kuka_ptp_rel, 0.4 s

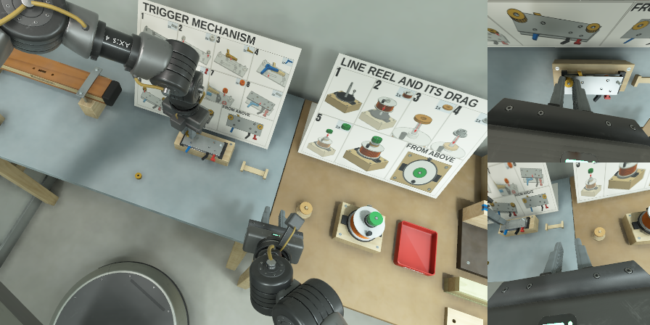R joints 73 57 -96 127 -28 -46 -75, 538 -221 146, 69 32 -65, 42 -91 0, 24. L joints 94 2 -127 67 -57 18 -14, 603 98 65, 0 0 -100, 12 -99 0, 16. Torso joints 823. Base. Camera 309 -231 843, 37 18 -91, 61 -79 9

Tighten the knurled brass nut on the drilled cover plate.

R: PTP_REL {A1 -1.51, A2 -0.10, A3 -0.11, A4 -0.72, A5 2.20, A6 -0.21, A7 -2.24}
L: PTP_REL {A1 -1.02, A2 -0.20, A3 -0.10, A4 -0.92, A5 0.25, A6 -0.45, A7 -16.36}
L: GRIP(6.0)
SET_torso({t1 8.2})
